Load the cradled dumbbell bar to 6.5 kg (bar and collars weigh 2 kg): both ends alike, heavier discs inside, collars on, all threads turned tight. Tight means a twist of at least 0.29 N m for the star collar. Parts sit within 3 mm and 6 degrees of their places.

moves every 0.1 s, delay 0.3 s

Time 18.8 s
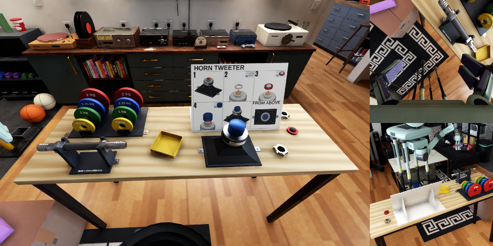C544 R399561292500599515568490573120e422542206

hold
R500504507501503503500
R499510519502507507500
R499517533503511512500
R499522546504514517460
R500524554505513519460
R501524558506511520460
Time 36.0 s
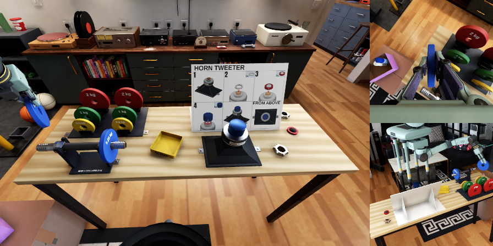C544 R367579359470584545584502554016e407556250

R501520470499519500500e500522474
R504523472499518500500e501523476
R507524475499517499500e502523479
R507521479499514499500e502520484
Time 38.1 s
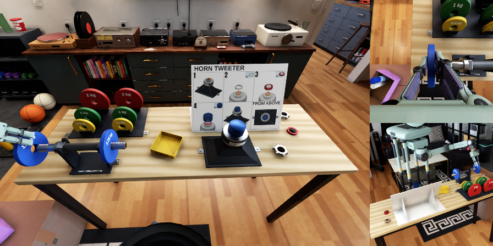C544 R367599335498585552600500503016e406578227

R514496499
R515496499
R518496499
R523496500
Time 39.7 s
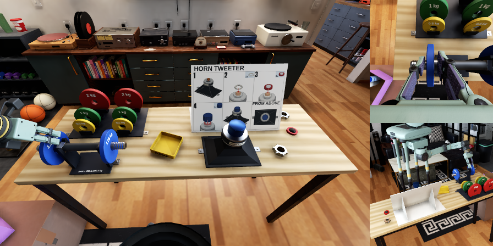C544 R387599336498585553600500504029e407578221

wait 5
R499501501
hold
R500500500
hold
R500497500
R500487500
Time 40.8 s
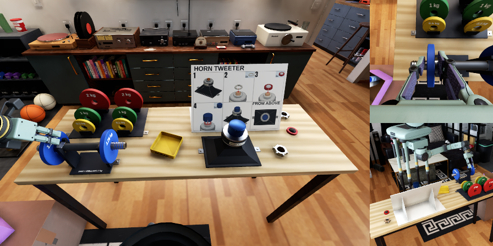C544 R387599336498585552600500504029e407578222

R500474501500499500503
R501465508500493500500
R501464517500486500500
R502475526500477500500
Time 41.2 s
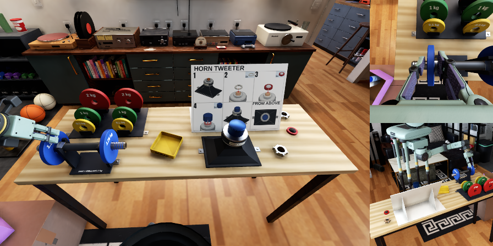C544 R387595336498585552600500504029e407577222

R502488532501471501500
R503497534501469501500
R502499535501468501500
R502500534501468501500
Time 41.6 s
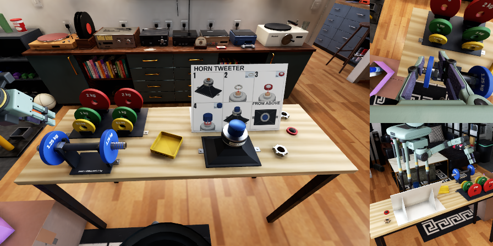C544 R388583344485585550596500528032e407565229

R503500534501468501500
R503501533501469501500
R503502535501468501500
R502506536501468501500
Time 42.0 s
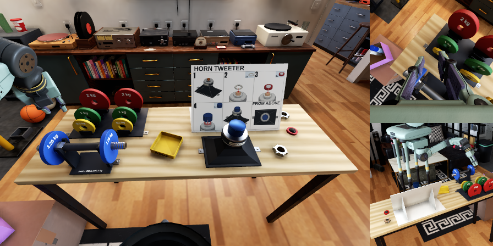C544 R389583359463585539574501567032e407553245

R503510537501468501500
R503516536501470501500
R504520534501473501500
R504520527500479501500
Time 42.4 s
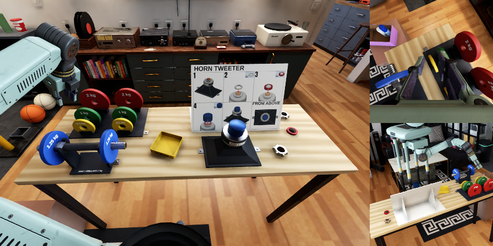C544 R389584374449584519536501593032e412546269

R503517519500486501500
R501510509500493501500
hold
hold
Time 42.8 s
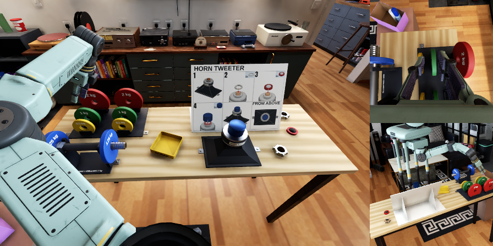C544 R391592386445583500501501600032e423550295

hold
hold
hold
hold
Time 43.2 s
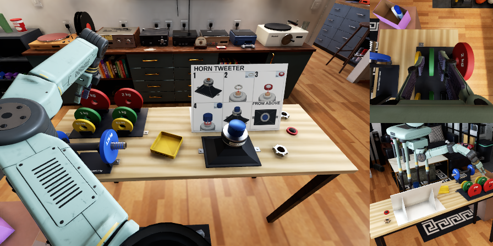C544 R391593388444583498497500600032e425551299

R495512500
R490523500
R489531499500500499500
R493530500
R496527500
R498523500
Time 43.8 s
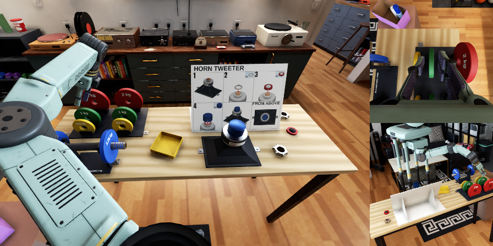C544 R389598388444583498497501600032e424554299

R500514499
R501505500
hold
R500500500500500500468
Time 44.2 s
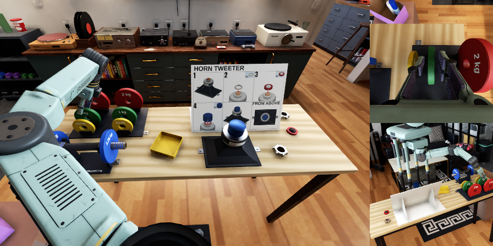C544 R387610388445583498497500600032e422559298

hold
hold
hold
hold
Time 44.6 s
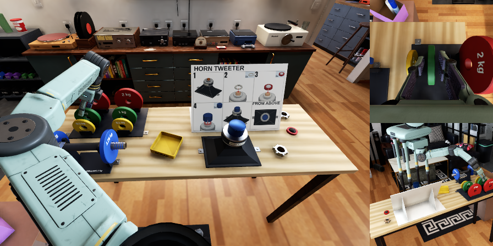C544 R387611388445583498497500600032e422560298

hold
hold
hold
hold
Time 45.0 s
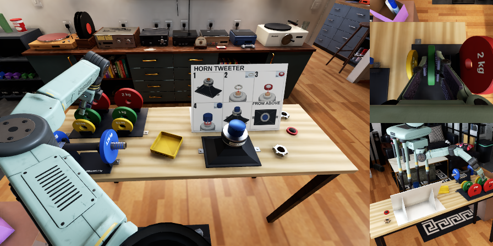C544 R387611388445583498497500600016e422560298

hold
R500487500
R500473500
R500458500
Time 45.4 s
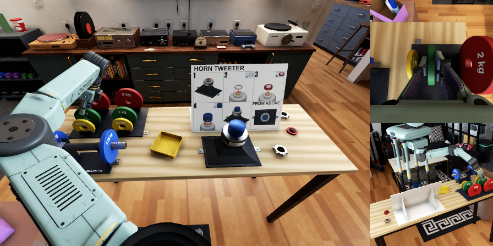C544 R387611388445583498497500600016e422560298

R502449499501501501500
R501444498501506501500
R500446496500512500500
R495453491500516500500
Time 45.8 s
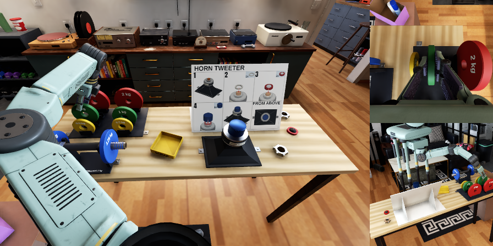C544 R387603387445584498497501600016e424556298

R493466487500518500500
R489477483500519501500
R488485480500520500500
R486492477499519500500
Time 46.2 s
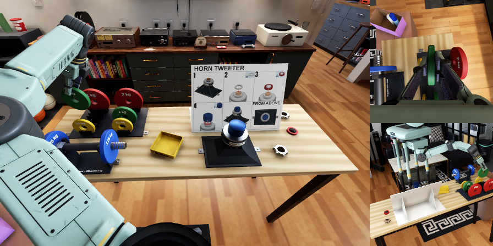C544 R387582386446584506512500599016e423546293

R485497475499519500500
R484500475500519500500
R484501475500519500500
R484501474499519500500
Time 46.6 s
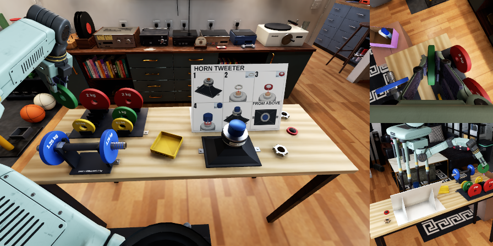C544 R381576378450584521539500592016e416544277

R485501474499519500500
R485501474500519499500e491519467
R486502474500519499500e493520469
R487505474499519500500
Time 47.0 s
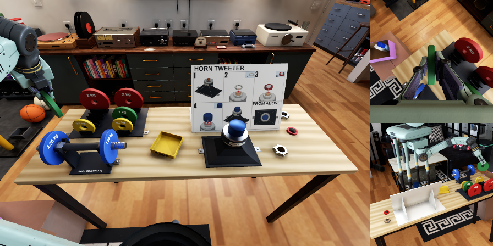C544 R375578369456584532561501580016e410547260

R489507475500519500500
R492510474500519500500
R493513473500519500500
R497516473499520500500
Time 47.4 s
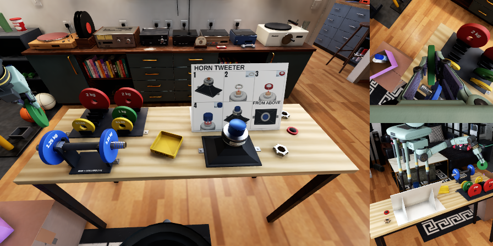C544 R369579358468585543580500559016e407555246

R499519474499520500500
R503522475500518500500
R505525476500517500500
R506521481499513500500
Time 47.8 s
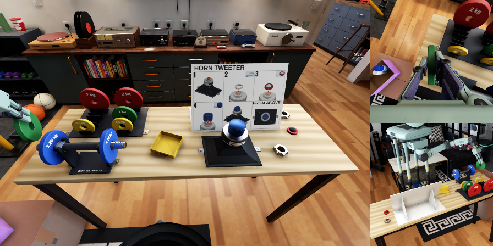C544 R365586346483585550595500531016e406564236

R506514487499509500500
R504506493500505499500
hold
R500497499500500500500
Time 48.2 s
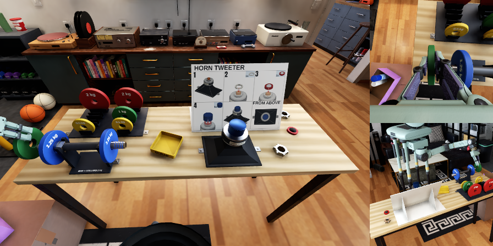C544 R366597337496585552600500508016e406574228

hold
hold
hold
hold
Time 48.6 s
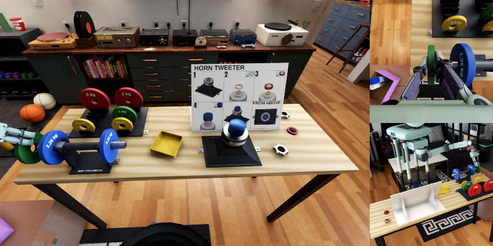C544 R367599335499585552600500503016e406576226

hold
hold
R501496499
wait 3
R506496499
R512496499
R514496499
R512497499
R512497500
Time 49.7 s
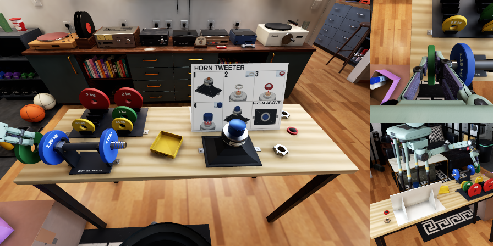C544 R368599335498585552600500503016e406575226

R513497500
R514496500
R514497500
R509497499
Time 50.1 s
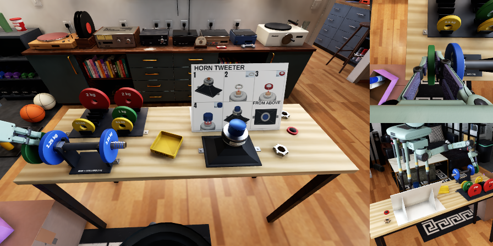C544 R373599335498585552600500503016e407576224

R503500499500500500510
R500499499500500500506
hold
R501501500
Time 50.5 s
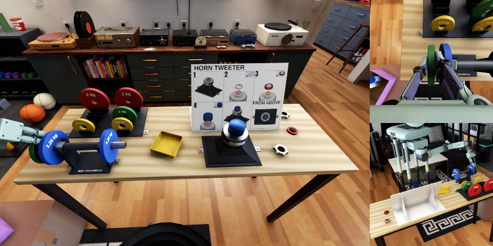C544 R378599336498585552600500503016e407576223

hold
hold
R501487500
R503472502500499500511
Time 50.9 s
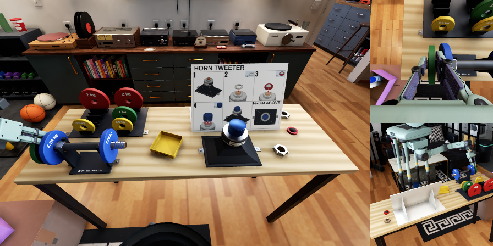C544 R378598336498585552600500503022e407575223

R508462507500494500500
R514462514500487500500
R525474525500478500500
R534488534500471500500
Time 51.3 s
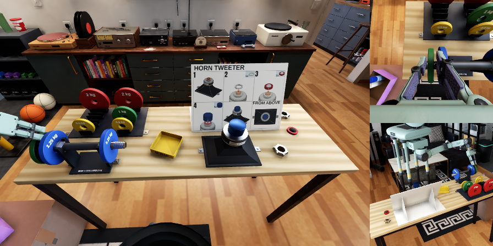C544 R379591336497585552600500505024e407572224

R538499537500468500500
R538500538500467500500
R538500537500466500500e506468554
R538500536501466500500e506483565
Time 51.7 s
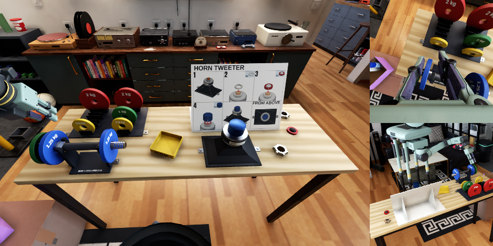C544 R390582348480585548593500538033e407558230

R538500536501466499500e510490571
R539501538501466499500e517491578
R541505539500466500500e526491580
R543510539500467500500e533495579
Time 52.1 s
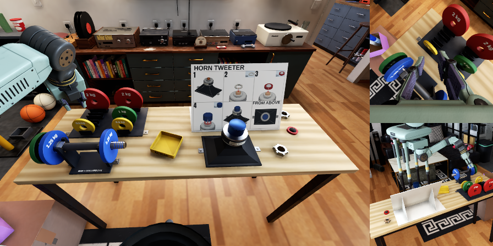C544 R406582363460585533564500577033e410546252

R541516538500470500500e536503572
R536520534501475501500
R528520526501482501500
R519516517501489500500
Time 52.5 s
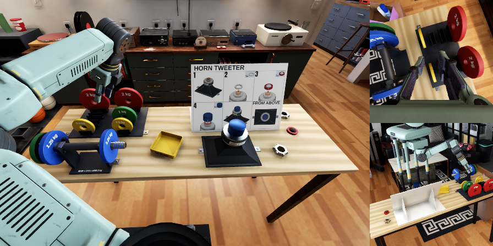C544 R423585379449586511522500598033e420543285

R509508508500495500500
hold
hold
R500500500
